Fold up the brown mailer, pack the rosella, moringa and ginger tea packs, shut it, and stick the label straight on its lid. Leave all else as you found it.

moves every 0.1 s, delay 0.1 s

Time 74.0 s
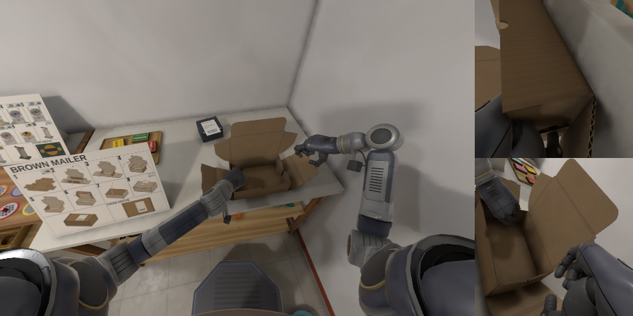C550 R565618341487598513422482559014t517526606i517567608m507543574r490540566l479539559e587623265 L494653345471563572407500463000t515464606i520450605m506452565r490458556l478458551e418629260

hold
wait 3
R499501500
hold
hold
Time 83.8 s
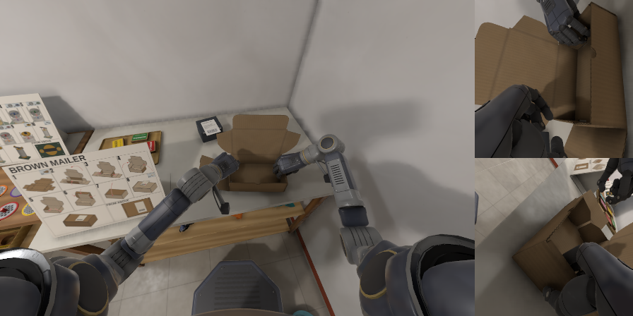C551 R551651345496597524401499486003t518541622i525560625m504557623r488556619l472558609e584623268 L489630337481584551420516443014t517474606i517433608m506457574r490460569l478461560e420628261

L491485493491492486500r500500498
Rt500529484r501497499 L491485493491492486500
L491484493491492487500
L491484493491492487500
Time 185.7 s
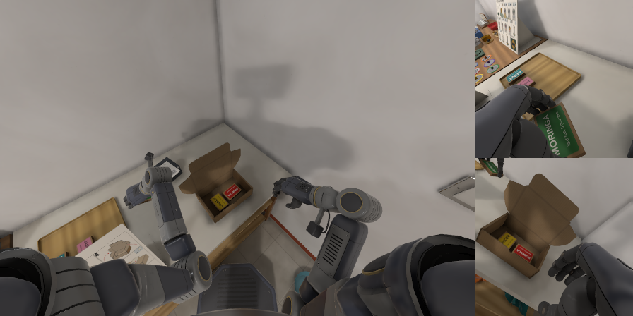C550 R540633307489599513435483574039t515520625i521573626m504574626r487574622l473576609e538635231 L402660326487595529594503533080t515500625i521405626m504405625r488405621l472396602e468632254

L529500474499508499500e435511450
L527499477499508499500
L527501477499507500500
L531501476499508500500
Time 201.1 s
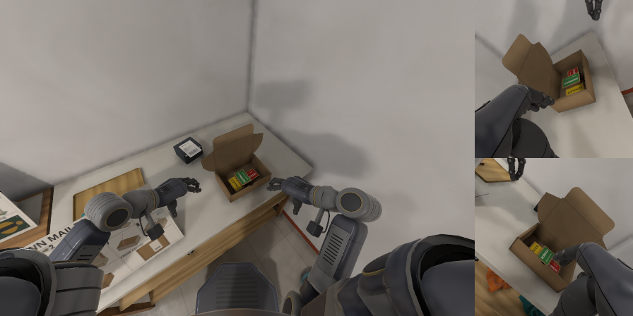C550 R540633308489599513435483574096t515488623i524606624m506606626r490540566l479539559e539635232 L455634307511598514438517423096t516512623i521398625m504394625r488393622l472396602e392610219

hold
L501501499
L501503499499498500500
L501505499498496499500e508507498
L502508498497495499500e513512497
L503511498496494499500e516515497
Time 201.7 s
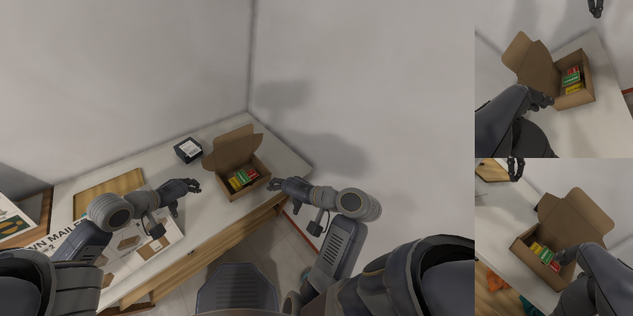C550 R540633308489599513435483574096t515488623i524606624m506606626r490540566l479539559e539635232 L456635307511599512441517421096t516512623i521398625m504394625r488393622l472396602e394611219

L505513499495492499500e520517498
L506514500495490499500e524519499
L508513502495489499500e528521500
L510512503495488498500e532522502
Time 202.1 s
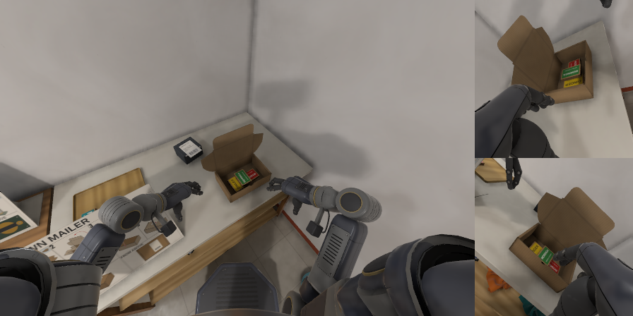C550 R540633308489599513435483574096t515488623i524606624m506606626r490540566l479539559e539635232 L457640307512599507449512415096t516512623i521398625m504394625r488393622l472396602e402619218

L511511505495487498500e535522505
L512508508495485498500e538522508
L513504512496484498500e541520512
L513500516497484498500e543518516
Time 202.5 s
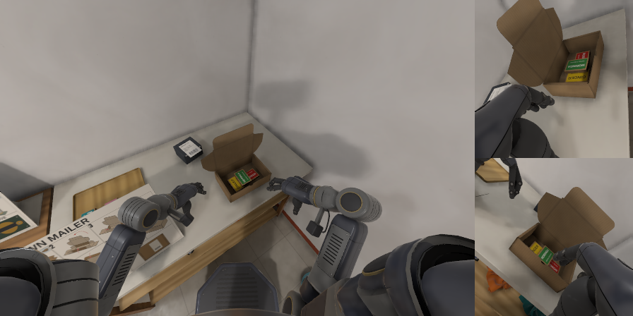C550 R540633308489599513435483574096t515488623i524606624m506606626r490540566l479539559e539635232 L462646310514599501470506405096t516512623i521398625m504394625r488393622l472396602e418628219

L512497520498483497500e543516520
L510496525498483496500e543513524
L508495529498483496500e542510528
L507493532499484495500
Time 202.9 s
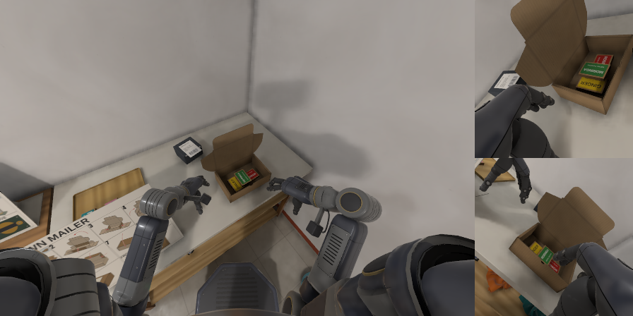C550 R540633308489599513435483574096t515488623i524606624m506606626r490540566l479539559e539635232 L467646317518598501492503400096t516512623i521398625m504394625r488393622l472396602e437635228

L506490533500484495500
L503487533500485495500e534499533
L502484532500486496500e528496534
L499481531501486497500e525493534
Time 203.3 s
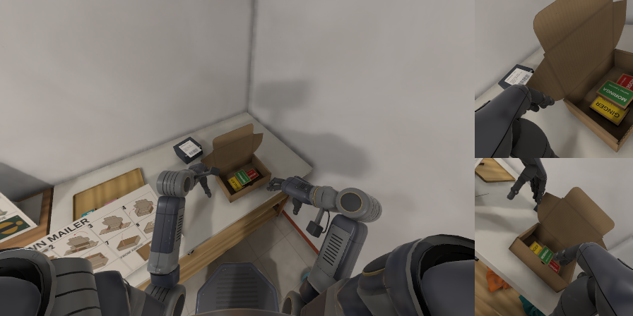C550 R540633308489599513435483574096t515488623i524606624m506606626r490540566l479539559e538635231 L470642333526597505520500402096t516512623i521398625m504394625r488393622l472396602e454636241

L499479528501488497500e523491532
L497479526501489497500e519490530
L496479523502490497500e516489527
L495480520502491498500e513490524
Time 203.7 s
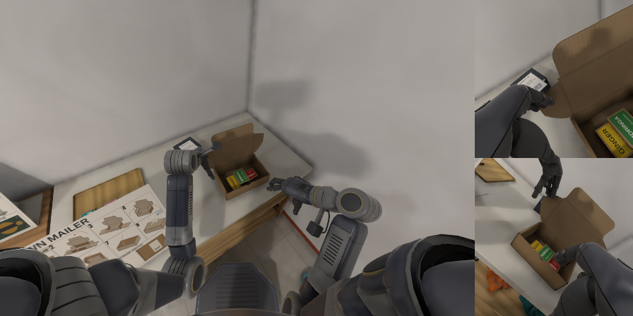C551 R540633308489599513435483574096t515488623i524606624m506606626r490540566l479539559e538635231 L470633347529595511538499408096t516512623i521398625m504394625r488393622l472396602e464633256

L495481517501492499500e509490521
L495484513501494499500e507491517
L496488509501495499500e505494512
L497492505501497500500
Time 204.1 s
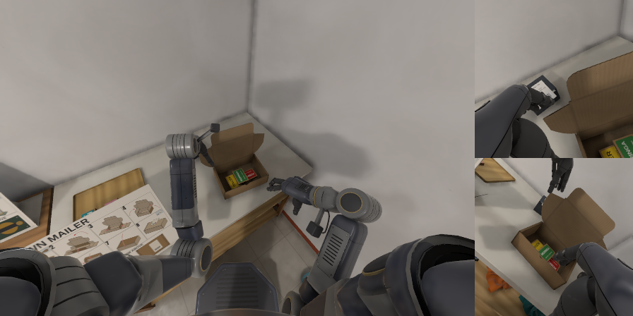C551 R540633307489599513435483574096t515488623i524606624m506606626r490540566l479539559e538635231 L468625355529594516549499413096t516512623i521398625m504394625r488393622l472396602e469628265

L499495502501499500500
hold
hold
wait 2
L499500498
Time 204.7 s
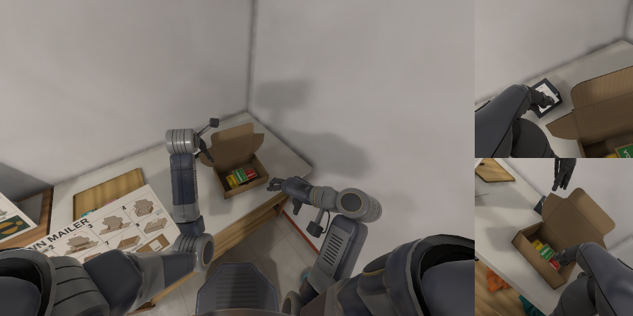C551 R540633307489599513435483574096t515488623i524606624m506606626r490540566l479539559e538635231 L467623357529594517551500414096t516512623i521398625m504394625r488393622l472396602e470627267

L498500498
hold
hold
hold
R498497513498501501500t500504501i500498500m500499499 L502498497t499495501i500499500m500502500r500502500l500501500
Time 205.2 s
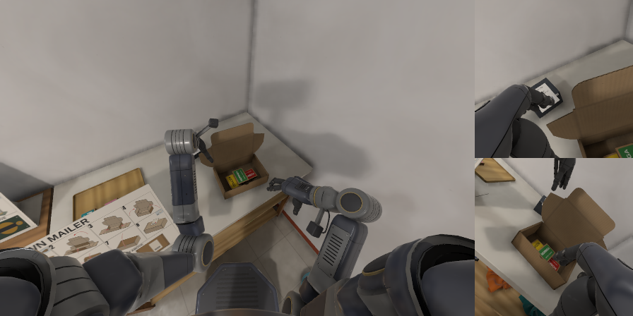C551 R540633307489599513435483574096t515488623i524606624m506606626r490540566l479539559e538635231 L467623357529594517551500414096t516512623i521398625m504394625r488393622l472396602e469627267

R497494528496502502500t500514501i500490501m500490499 L503497494t499485502i500508500m500510500r500510500l500507504
R497493539495502502500t500515501i500486501m500489500 L504497493t500484501i500509500m500512500r500512500l500508504
R496492545495502503500t500512500i500487500m500488500 L505497493t500488500i500510499m500512500r500511500
R495491547494502504500t500512500i500489500m500488500 L504497493t500490500i500509500m500512500r500512500l500507503
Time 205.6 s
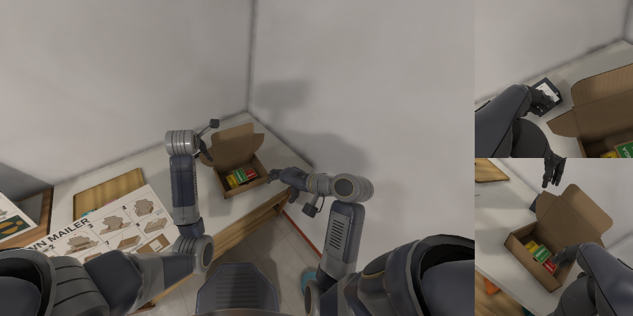C550 R539632316488599509437485576086t515498625i524598625m506600625r490540566l479539559e559636241 L468622356529594518551500414085t515502625i521404626m504400625r488400622l472400605e470628266

R494490547494503504500t500513500i500489500m500488500 L503497494t500487500i500511500m500512500r500512500l500510503
R494490547495503504500t500514500i500488500m500488500 L501498496t500486500i500512500m500512500r500512500l500517502
R494490547495503504500t500511500i500488500m500488500 L499499498t500489500i500511500m500512500r500512500l500514501
R494490547494503503500t500509500i500488500m500488500 Lt500491500i500512500m500512500r500512500l500511500
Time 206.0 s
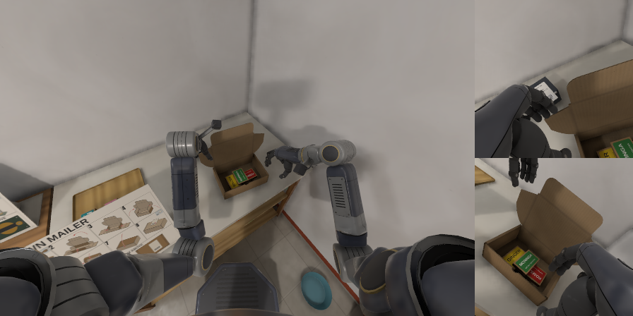C551 R537628339482598499440490580051t515516624i524580626m506583625r490540566l479539559e579628262 L469621353529594518551500414051t515484625i521419626m504418626r488417622l472415609e469628265

R494490547494503503500t500509500i500489500m500488500e510471545 Lt500491500i500512500m500513500r500512500l500511500
R494490548495503504500t500502500i500494500m500495500e505470542 L498499500t500499499i500502499m500501499r500507500l500506500
R495490548495503504500t500503500i500496500m500495500 L498499500500500499500t500493498i500504499m500502499r500505500l500505500
R495490547495503503500t501503499i500498499m500498499 L497500502t500501500i500501500m500501500
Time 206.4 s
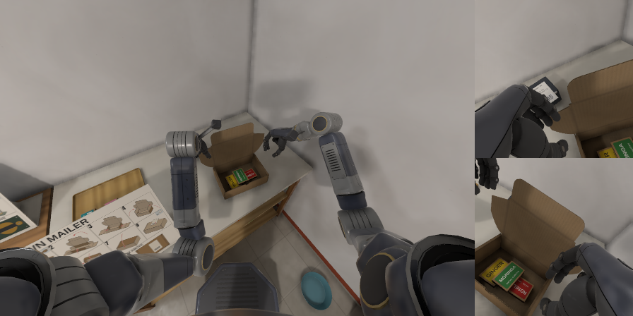C551 R535624357478597491444495583028t515525625i524567626m506569625r490540566l479539559e584615281 L469621353529594517551500414028t515475625i521432626m504431626r488430622l472429609e470628265

R493491546495503503500t501513497i499493498m500494498r500501498l500500498 L496502504t500496500i500504500m500504500
R490495546496503503500t500503500i500498500m500499500r500501500l501500500 L496502505t501494499i500505500m500503500
R487499545497502502500t501509498i499496499m500496499r500500498l500500499 L496502505t500499500i500501500m500503500
R485504537498501501500t500495501i501504501m500501501r500500501l500500501 L495501505t500499500i500501500m500501500
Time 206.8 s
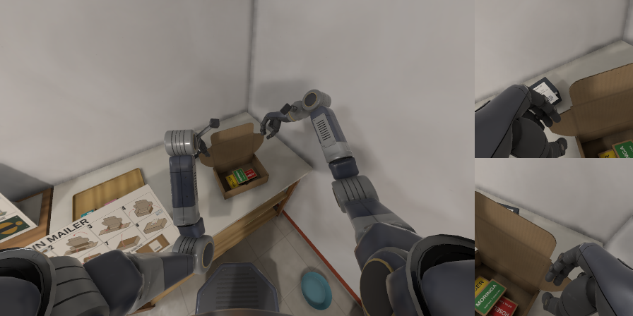C551 R533621377473595484447499585016t516533623i523562624m506565624r490540565l479539558e579601298 L468622355530594517551499414024t515472624i521434625m504433625r488434622l472432610e469627266

R484507527 L495501504t499504501i500499500m500499500
R490506514 L497501501t500501500m500501500
R496501503 Lt500501500m500501500
hold
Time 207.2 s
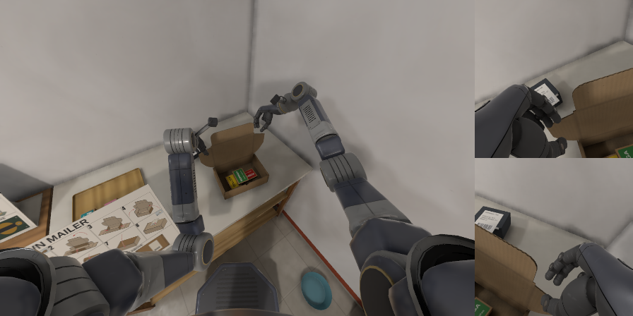C551 R527623392471594481448502586021t515529624i524565625m506565625r490540566l479539559e570591306 L467623357530594517551499414022t515472624i521435625m504434625r488434622l472432610e470627267

R500500498
hold
R499500499500501500500 L499500501499501500500t500501500i500499500r500501500l500501500
R500503499500507500500t500505499i499497499m500498499r500500499 L496500510499505500500t500497500i500501500m500501500
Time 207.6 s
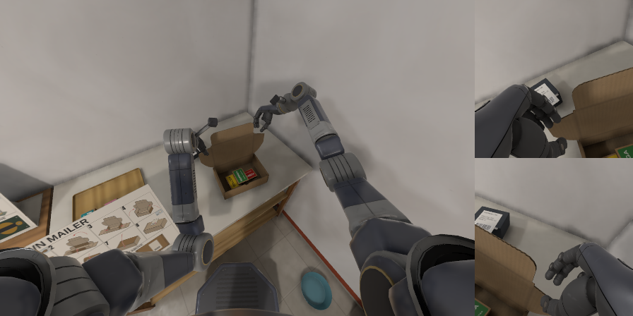C551 R527623393471594482449501586022t515529624i524565625m506565625r490540566l479539559e570592306 L467623357530594517551500414022t515472624i521435625m504435625r488434622l472432610e469627267

R502507500500512499500t500499500i499500500m500501500r499500500 L493501518499509500500t500499500r500501500
R502516499499509499500t500505499i499498499m500498499 L492507518499509499500t500497500
R501523499t501510498i500495499m500495499r500500497l501500497 L494513513500507499500t500501500i500499500m500499500
R500526498t501516495i499492498m500492497 L496518506t500497500i500501500m500501500
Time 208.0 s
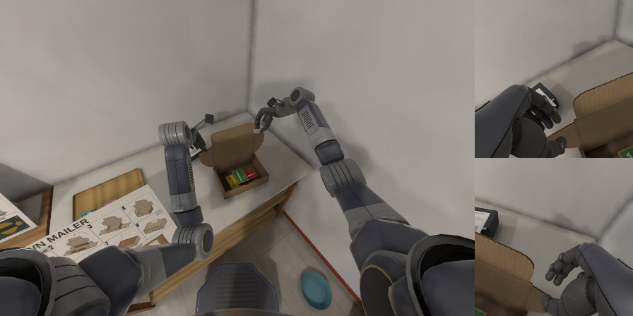C551 R528627393470594484459502591019t515530624i523564625m506565625r490540566l478539559e571596304 L465624363532594512542497409019t515470624i521436625m504436625r488435622l472433610e469625273

R500522498t501513496r500500497 L498521500t500501500i500500501m500500501
R500513497t499489503i501505502m500505502r500500502l500500502e500502499 L500521498
Rt498484504i501507502r500500502l500500502 L501518498
R500500499t499485504i501506502m500506503r500500502 L500511499i500500499m500500499
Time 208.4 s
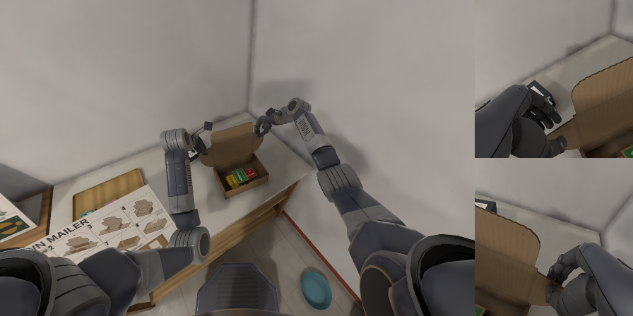C551 R528636393470594484459502591003t516541621i523559624m506559623r490540563l479539557e571599303 L464633365533594511539497408019t515470624i521436626m504435626r488435622l472433610e466627269

Rt500495501m500502501r500500502l500500501
Rt500501500l500500501
Ri500499500m500499500r500500501
hold
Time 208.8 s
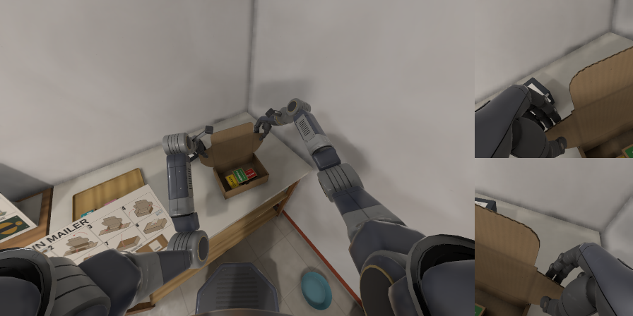C551 R528636393470594484459503591023t515527625i524565626m506565626r490540566l479539559e571599302 L464636365533594511539497408020t515471624i521436625m504436625r488435622l472433610e466628268

hold
R499499498
hold
hold
R500499498
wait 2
Rt500505500i500493500m500494500 Lt500496500i500504500m500504500r500505500l500506500
hold
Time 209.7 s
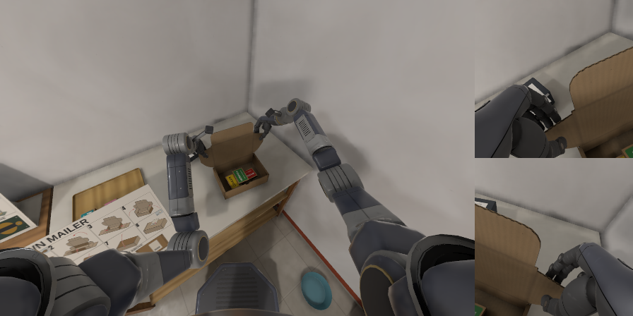C551 R528636393470594484459502591020t515529624i524564626m506564626r490540566l479539559e571599302 L464636365533594511539498408020t515471624i521436625m504436625r488435622l472433610e466628268

Ri500493499m500494499 Li500504500m500504500r500505500l501506500
Rt500504500i500493499m500494499 Lt500497500i500504500m500504500r500505500l501506500
Rt500504500i500494500m500495500 Lt500497500i500504500m500504500r500505500l500506500
Rt500504500i500495500m500496500 Lt500497500i500504500m500504500r500506500l500506500
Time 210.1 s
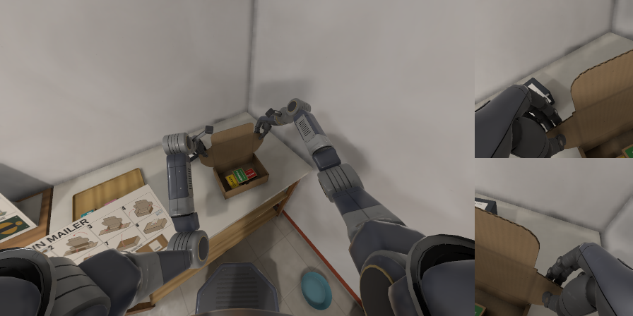C551 R528636393470594484459502591008t515534624i524557626m506557625r490540566l479539559e571599302 L464636365533594511539498408012t515467624i521440625m504440625r488440622l472439610e466628268

Rt500505500m500496500 Lt500497500i500504500m500504500r500506500l500504500
Rt500505499i499496499m500498499 Lt500501500i500504500m500504500
Rt502518493i497490496m499493496r500500498l500500498 Li500504500m500505500
Rt504529486i496485493m499487492r500500497l501500497 Lt500499500i500501500m500499500r500502499l500502500
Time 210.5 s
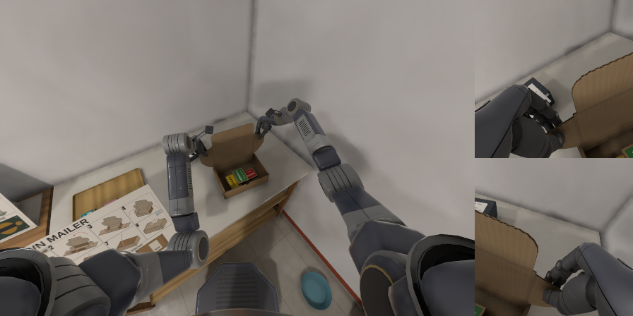C551 R528636393470594484460502591000t515537625i524552626m506553626r490540566l479539559e571599302 L464636365533594511539498408004t515464624i521446625m504446625r488448622l472446610e466628268

Rt504532483i495483491m499486491r500500497 Lt501486496i500505498m500502499r500501499l500501500
Rt504532484i494482492m497485492r500500497l501501497 Lt503473490i499511495m501505497r500502500
Rr500500497 Lt504468484i499515492m501508496r501505498l500501499
Rr500500497l500500498 Lt503470485i499516492r501506497
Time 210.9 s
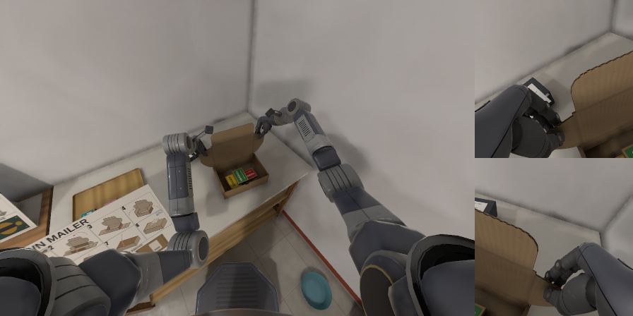C551 R528636393470594484460502591000t515540624i525551625m506552624r490540563l479539556e571599302 L464636365533594511539498408000t516461624i521448625m504448625r487448622l472448610e466628268

Rr500500497l500500498 Li499517492m500508496r501507497l500502500
Lr501505497
Rt504532483r500501497l500501498 Lr501505498
Li502518492
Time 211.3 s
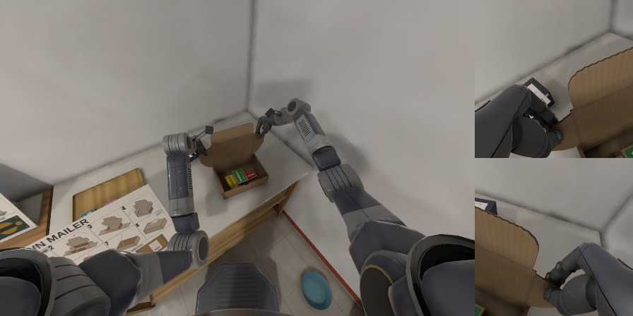C551 R528636393470594484460502591000t515539624i525551626m507551625r490540559l479540554e571599302 L464636365533594511539498408000t515460623i518448625m504448624r488450622l472449609e466628268

hold
Rr499501499l500501499
R500499496501504500500 L501500497500496500500
R501499493501511501500 L503500494501489500500
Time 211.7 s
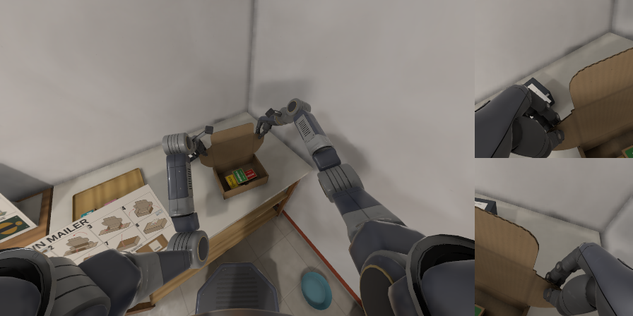C551 R528636393470594485460502592000t515539624i525551626m507551625r490541557l478541552e571599302 L464636365533594512540498408000t516460623i521448625m504448624r488450622l472450609e466628268

R502499490501516502500r500502499 L505500491501484500500
R502499489501518502500 L505500490502482500500
R501500490500518503500 L506500491502481498500
R500500490499517504500 L506500492502482497500
